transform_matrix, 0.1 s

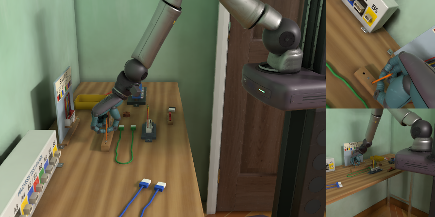R 617 -86 39, 0 0 -100, 100 9 0, 0, tips 18 38 105, 19 53 106, 6 43 73, -10 40 65, -21 39 59. Base. Camera 689 1033 548, -22 -91 -35, -97 23 1
matrix: -0.088 0.996 -0.003 0.617 0.996 0.088 0.001 -0.086 0.001 -0.003 -1.000 0.039; gripper: 0.000; thumb: 0.018 0.038 0.105; index: 0.019 0.053 0.106; middle: 0.006 0.043 0.073; ring: -0.010 0.040 0.065; little: -0.021 0.039 0.059
base: 0.000 0.000 0.000

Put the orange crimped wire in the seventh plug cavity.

gripper: 0.005; thumb: 0.018 0.032 0.107; index: 0.018 0.062 0.108; middle: 0.006 0.043 0.074; ring: -0.010 0.040 0.066
